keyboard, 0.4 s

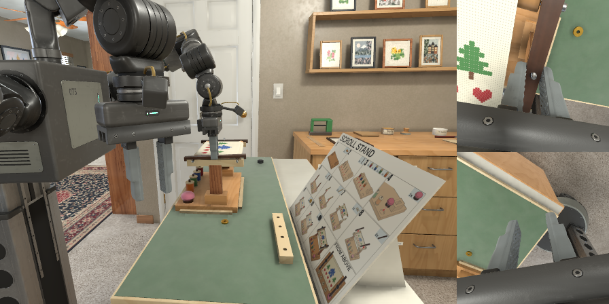R -111 135 336, 0 100 0, -77 0 -64, 31. L -45 199 766, 4 100 -1, -8 0 -100, 17. Base. Camera 399, 0 24 97, 100 1 0

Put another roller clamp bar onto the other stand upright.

L> d3 f3 s1 j2 x17
